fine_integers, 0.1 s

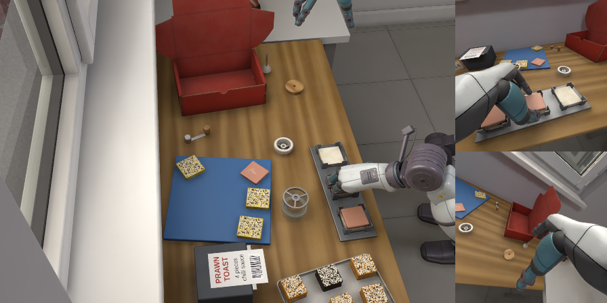R 685 106 250, 0 0 -100, 100 0 0, 119, tips 21 -14 152, 30 130 154, 6 130 155. L 597 511 43, 17 -41 -90, -95 -32 -3, 30, tips 22 -22 153, 22 -90 155, 9 -54 85. Base. Camera 767 1375 1182, 10 -63 -77, -99 -14 -1
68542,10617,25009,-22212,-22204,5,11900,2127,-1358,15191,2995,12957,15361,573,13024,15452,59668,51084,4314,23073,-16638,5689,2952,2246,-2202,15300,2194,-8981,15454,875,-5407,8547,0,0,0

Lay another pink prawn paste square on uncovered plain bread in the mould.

68542,10609,25008,-22214,-22203,4,11900,2124,-1353,15192,2996,12954,15362,572,13022,15453,59665,51090,4368,23074,-16639,5677,1500,2285,-2580,15260,2228,-8603,15402,873,-5408,8538,2,2,0
